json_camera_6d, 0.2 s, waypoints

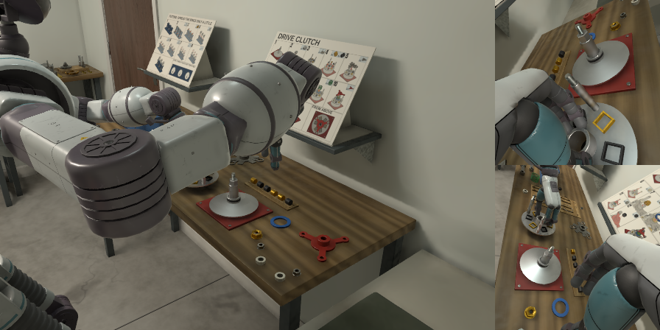R 62 -23 1050, 0 91 42, -13 -42 90, 54, tips 22 21 153, 34 95 155, 9 95 154. L -179 12 1473, 0 91 43, -92 -16 35, 33, tips 21 -29 153, 34 -82 154, 8 -84 154. Base. Camera 702, 0 -91 -42
{"right": {"position": [0.062, -0.023, 1.050], "rotation": [-0.992, 0.056, -0.112, -0.126, -0.421, 0.898], "gripper": 0.054, "thumb": [0.022, 0.021, 0.153], "index": [0.034, 0.095, 0.155], "middle": [0.009, 0.095, 0.154]}, "left": {"position": [-0.179, 0.012, 1.473], "rotation": [-0.383, 0.394, -0.835, -0.924, -0.159, 0.348], "gripper": 0.033, "thumb": [0.021, -0.029, 0.153], "index": [0.034, -0.082, 0.154], "middle": [0.008, -0.084, 0.154]}, "base": [0.000, 0.000, 0.000]}

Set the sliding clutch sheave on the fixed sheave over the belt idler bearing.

{"right": {"position": [0.061, -0.023, 1.050], "rotation": [-0.992, 0.056, -0.112, -0.126, -0.421, 0.898], "gripper": 0.055, "thumb": [0.022, 0.021, 0.153], "index": [0.033, 0.095, 0.155], "middle": [0.008, 0.095, 0.154]}, "left": {"position": [-0.146, -0.040, 1.404], "rotation": [-0.172, 0.426, -0.888, -0.985, -0.070, 0.156], "gripper": 0.018, "thumb": [0.025, -0.068, 0.140], "index": [0.031, -0.064, 0.148], "middle": [0.008, -0.065, 0.146]}, "base": [0.000, 0.000, 0.000]}
